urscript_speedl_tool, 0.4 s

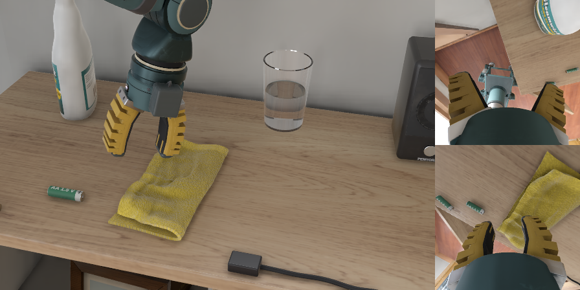R -97 420 642, -25 96 -10, 90 26 35, 46. L -398 292 836, 0 100 0, 74 0 -67, 87. Camera 1292, 0 55 84, 100 -1 0

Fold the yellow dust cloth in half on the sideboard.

speedl(in_tool([0.064, 0.051, -0.020, -0.28, 0.21, 0.98]), a=5) # right
rq_move(124) # right
speedl(in_tool([0.000, 0.000, 0.000, 0.00, 0.00, 0.00]), a=5) # left
rq_move(1) # left
